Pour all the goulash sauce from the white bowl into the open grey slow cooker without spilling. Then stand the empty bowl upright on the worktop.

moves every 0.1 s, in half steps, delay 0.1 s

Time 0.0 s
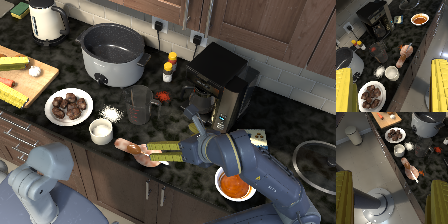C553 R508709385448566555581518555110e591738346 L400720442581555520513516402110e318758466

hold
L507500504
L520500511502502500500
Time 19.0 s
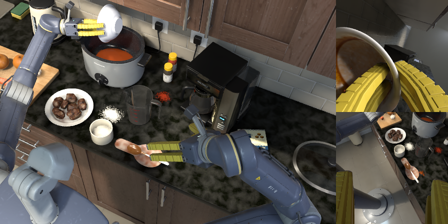C553 R508709385448566555581518555110e591738346 L446762555599490488485459410003e368783479

hold
hold
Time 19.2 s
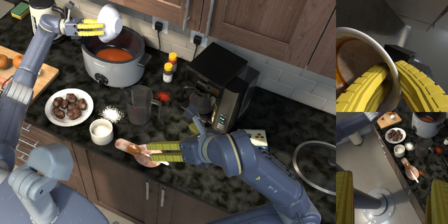C553 R508709385448566555581518555110e591738346 L446762555599490488485459410003e368783479

hold
hold
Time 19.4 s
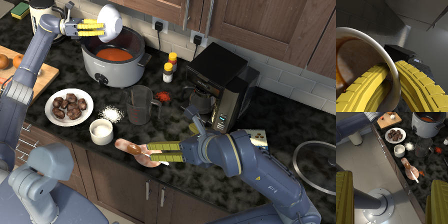C553 R508709385448566555581518555110e591738346 L446762555599490488485459410003e368783479

hold
hold
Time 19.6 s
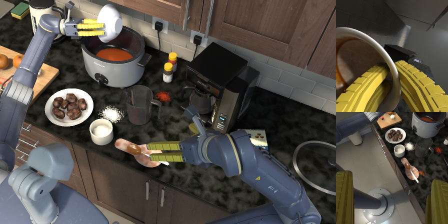C553 R508709385448566555581518555110e591738346 L446762555599490488485459410003e368783479

hold
hold
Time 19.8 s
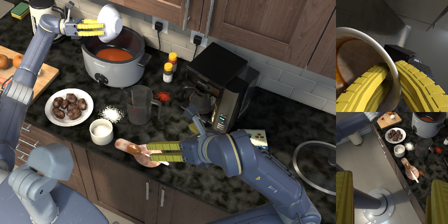C553 R508709385448566555581518555110e591738346 L446762555599490488485459410003e368783479

hold
L502500498504500501500
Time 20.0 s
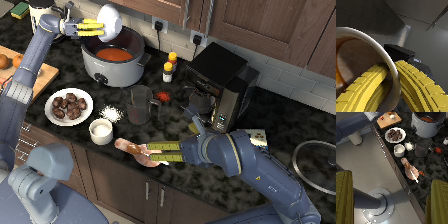C553 R508709385448566555581518555110e591738346 L446762555599490488485459410003e368783479

L505504495511500504500
L508508491520500511500
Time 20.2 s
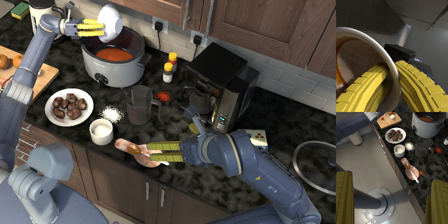C553 R508709385448566555581518555110e591738346 L447762554599491488485460410003e368783479

L511512488528500514500
L511516486535500518500
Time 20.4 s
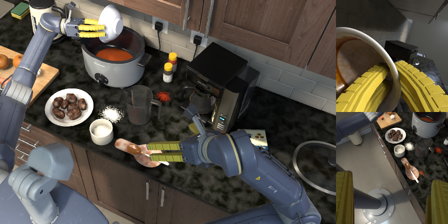C553 R508709385448566555581518555110e591738346 L447763553599497487487467406003e367782479

L510518484539500521500
L508518483538500523500
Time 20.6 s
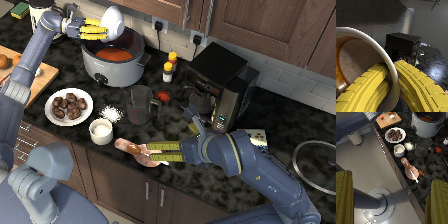C553 R508709385448566555581518555110e591738346 L449765552599506488489479403003e366782479

L508518483539500521500
L508518483539500521500
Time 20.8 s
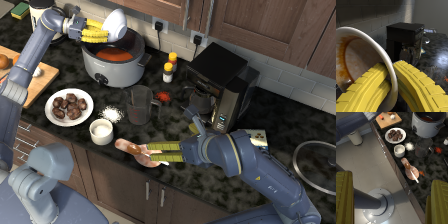C553 R508709385448566555581518556110e591738346 L450767550598516489491492401003e363781479

L506518483539500521500e477506495
L505516478539500521500e475506493
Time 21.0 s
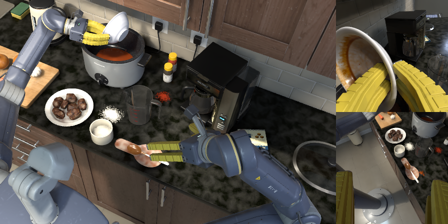C553 R507709385448566555581518556110e591738346 L451770548596526493491506401003e360781478

L506514475539502521500e471504494
L509512467539502521500
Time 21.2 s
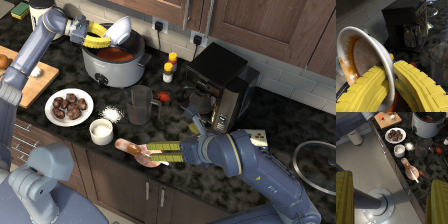C553 R507709385448566555581518556110e591738346 L451772545593537498489522403003e356782477

L512508462539502521500
L516506452539504521500
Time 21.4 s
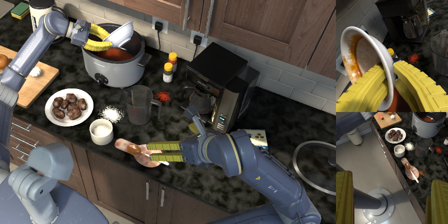C553 R508709385448566555581518556110e591738346 L452773542590543502487532406003e354782477

L518502447539506519500
L522500437539506519500
